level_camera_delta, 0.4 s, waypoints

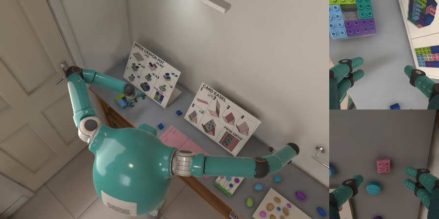R 680 1436 500, 2 100 2, 64 -3 77, 67, tips 0 -43 145, 12 41 146, -12 41 147. L -152 1405 917, 14 95 29, 87 -26 42, 66, tips 0 43 146, 12 -41 146, -12 -41 146. Base. Camera 2281, 2 85 52, 100 -2 0

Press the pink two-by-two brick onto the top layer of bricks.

R502506499499502500501t500500500i500500500m500501500 L500501500500500500499t500500500i500500500m500499500 B500500500
